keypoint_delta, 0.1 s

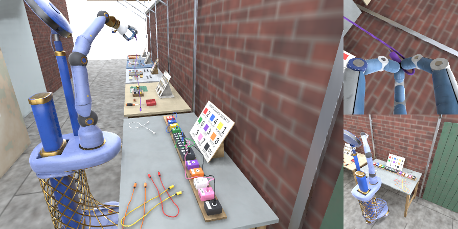R -254 22 1528, 62 40 67, 39 -90 19, 3, tips 0 -11 129, 10 4 135, -6 1 132. Base. Camera 1618, -1 38 92, 100 2 0

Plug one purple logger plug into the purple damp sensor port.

R500500500498504499502496501t500508495i479490480m519492484 B500500500
